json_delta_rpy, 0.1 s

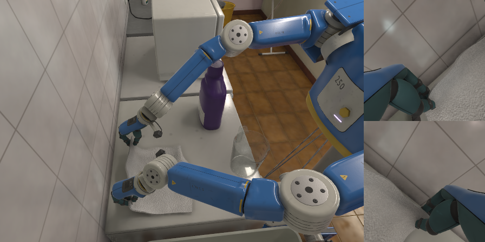R 791 -77 60, 5 0 -100, 99 -9 5, 1, tips 14 38 125, 22 52 126, 4 55 126. L 792 144 61, 5 0 -100, -100 0 -5, 2, tips 16 -33 125, 22 -49 125, 6 -51 125. Base. Camera 653 447 763, -7 -66 -75, -99 10 0

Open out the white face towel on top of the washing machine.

{"right": {"grip": 0.29, "thumb": {"thumb_x": 0.0, "thumb_y": -7.8, "thumb_z": 0.8}, "index": {"index_x": 0.1, "index_y": 6.2, "index_z": 0.2}, "middle": {"middle_x": 0.7, "middle_y": -0.5, "middle_z": -1.0}}, "left": {"grip": 0.30, "thumb": {"thumb_x": 0.2, "thumb_y": 7.9, "thumb_z": 0.9}, "index": {"index_x": 0.3, "index_y": -8.7, "index_z": -0.8}, "middle": {"middle_x": -0.3, "middle_y": -6.3, "middle_z": 1.0}}}
